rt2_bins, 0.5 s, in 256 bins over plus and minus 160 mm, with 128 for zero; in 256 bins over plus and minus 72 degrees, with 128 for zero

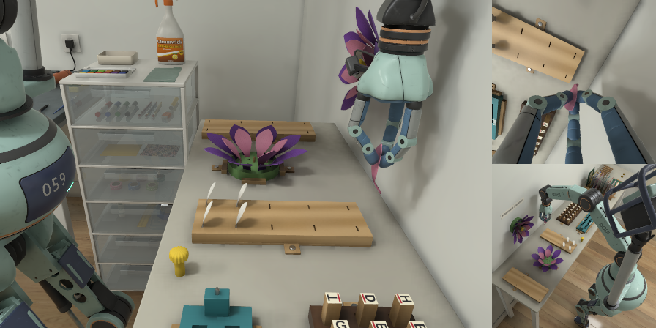R 620 -22 143, 1 0 -100, 100 3 1, 1, tips 0 -10 146, 7 4 147, -6 3 146. Base. Camera 481 -534 365, -10 89 -44, 99 13 3

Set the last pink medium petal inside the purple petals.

0 67 182 136 129 128 55 255 128 128 128 128 128 128 128 128 128 128 128 128
